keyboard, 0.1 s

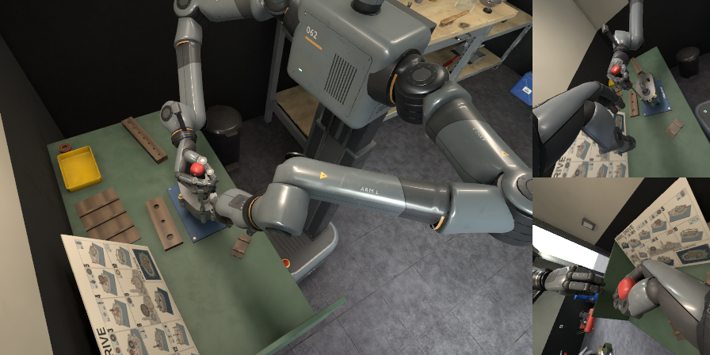R -68 659 436, 85 0 -53, -49 36 -79, 0, tips 17 39 123, 24 50 124, 6 53 123, -14 60 121. L 2 642 326, -1 100 1, 79 1 -62, 58, tips 16 -9 124, 27 -84 125, 6 -84 125, -13 -40 67. Base. Camera 1807, 8 82 57, 99 -10 0

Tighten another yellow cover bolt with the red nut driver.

R> a3 s4 e6 thumb 0 1 0 index 0 -2 1 middle 0 -1 0
